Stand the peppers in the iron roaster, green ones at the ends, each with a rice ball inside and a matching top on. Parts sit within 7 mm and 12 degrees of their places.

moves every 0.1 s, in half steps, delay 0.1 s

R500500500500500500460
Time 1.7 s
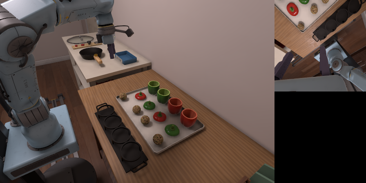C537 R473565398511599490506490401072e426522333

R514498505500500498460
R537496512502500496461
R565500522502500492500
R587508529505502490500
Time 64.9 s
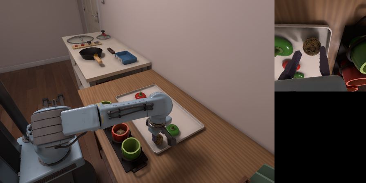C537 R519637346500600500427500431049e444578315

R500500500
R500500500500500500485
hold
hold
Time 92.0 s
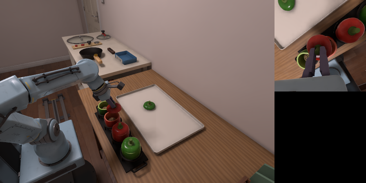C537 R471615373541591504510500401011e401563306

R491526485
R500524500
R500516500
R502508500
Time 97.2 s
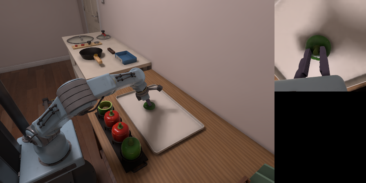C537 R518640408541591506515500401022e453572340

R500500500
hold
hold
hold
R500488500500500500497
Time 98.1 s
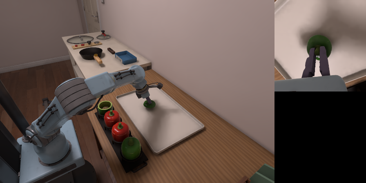C537 R518634408541591506515500401011e450570340

R445456483500496500500
R419458477500492500500e432464464
R405464473500490500500e422466456
R399468470500488500500e416468453
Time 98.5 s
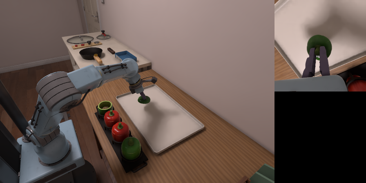C537 R505625404541591508519500402011e436562333

R398470470500488500500e417474451
R397472470500488502500e423486448
R398474470500488502500e429498442
R398478470500488502500e435508438
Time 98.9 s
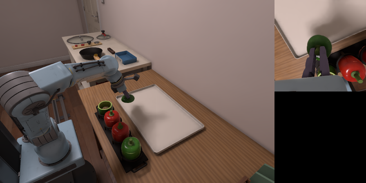C537 R483618398540591512528500404011e419559321

R398482470500490500500e443514437
R407490473500492500500e455518443
R427502478500494502500e466518456
R459518488e485514475
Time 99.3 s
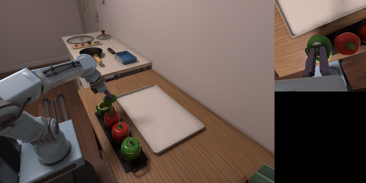C537 R462615392540591515535500406011e408562310

R484528495
R500524500
R500514500
R500506500
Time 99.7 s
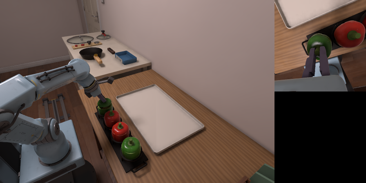C537 R459620391539591515536500407011e409563309

R500502500
hold
hold
R502506500
R502512500
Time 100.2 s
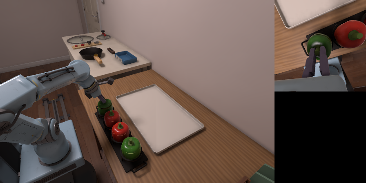C537 R459620391539591515536501407011e409563309

R500512500
R500510500
R500506500
R500504500500500500512
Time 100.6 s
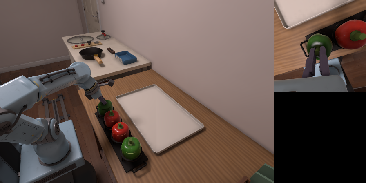C537 R459623391539591515536501407011e410563309

hold
hold
hold
R500496500
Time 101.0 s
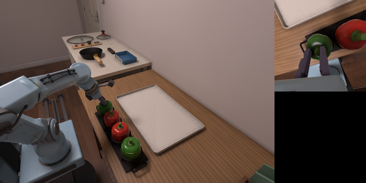C537 R459623391539591515536500407023e410563309

R498482498
R494466498
R490446497
R490430497500500500540
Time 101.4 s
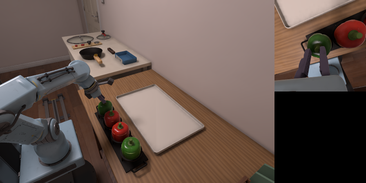C537 R458618391539591515536501407023e408563308

R492418498500500500540
R494412498498500500540
R498420500498500500540e479486515
R500434500500500500530e481486515
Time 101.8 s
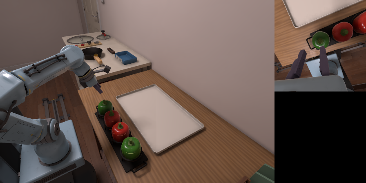C537 R456600390539591515536500407049e403561309

R500454502
R500468500
R500484500
hold
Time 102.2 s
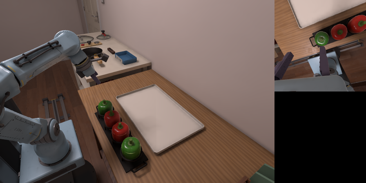C537 R456590390539591515536500407072e402560311

hold
hold
hold
hold
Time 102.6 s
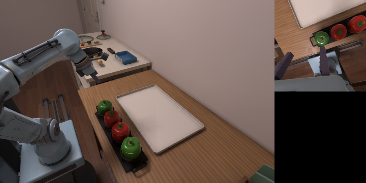C537 R456590390539591515536500407072e402560311

hold
hold
hold
hold
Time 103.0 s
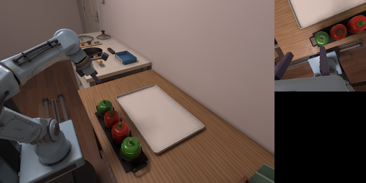C537 R456590390539591515536500407072e402560311

done
